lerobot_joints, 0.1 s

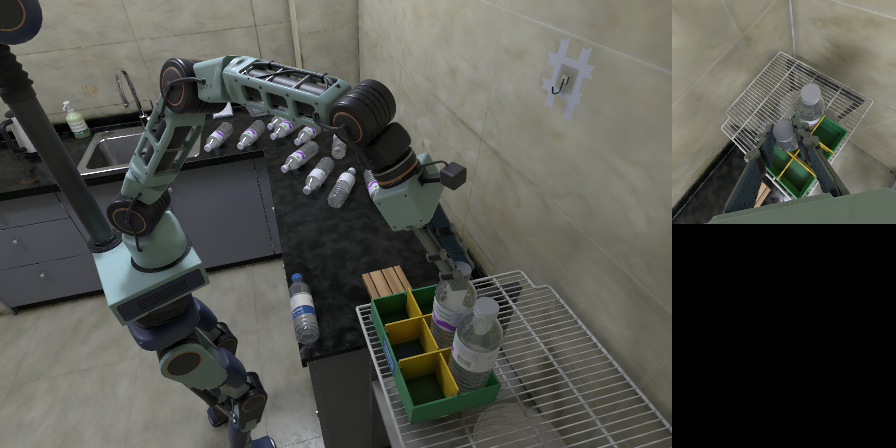R joints 39 35 -39 62 30 58 -15, 389 -620 484, 29 -46 -84, -87 -50 -2, 30. Torso joints 435. Base. Camera 17 -870 941, 40 65 -65, 82 -57 -6
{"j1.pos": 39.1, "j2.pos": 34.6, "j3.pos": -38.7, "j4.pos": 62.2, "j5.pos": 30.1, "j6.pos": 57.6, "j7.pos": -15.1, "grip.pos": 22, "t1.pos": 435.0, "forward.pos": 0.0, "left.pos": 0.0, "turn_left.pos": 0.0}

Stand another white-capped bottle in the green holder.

{"j1.pos": 39.2, "j2.pos": 34.7, "j3.pos": -38.6, "j4.pos": 62.2, "j5.pos": 30.1, "j6.pos": 57.7, "j7.pos": -15.1, "grip.pos": 33, "t1.pos": 435.2, "forward.pos": 0.0, "left.pos": 0.0, "turn_left.pos": 0.0}
